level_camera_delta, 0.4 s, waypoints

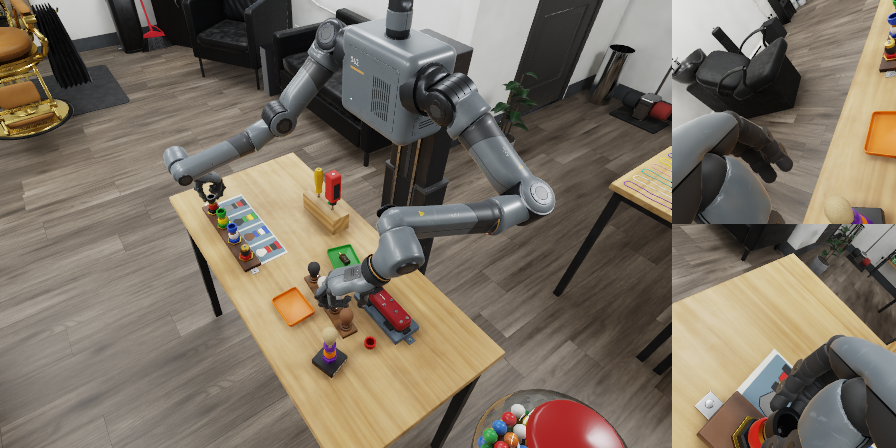R -440 980 1159, -8 99 -8, 73 11 68, 23, tips 16 26 123, 25 64 124, 6 68 124, -14 42 57. L 30 776 559, 0 100 0, 100 0 -9, 58, tips 17 -10 124, 27 -84 125, 6 -85 125, -13 -40 66. Base. Camera 1064, 1 69 72, 100 -1 0

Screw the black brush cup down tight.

R501499500500496500506t500497500i500504500m500504500r500499500 L500500500500500500501t500500500i500500500m500499500r500500499 B500500500
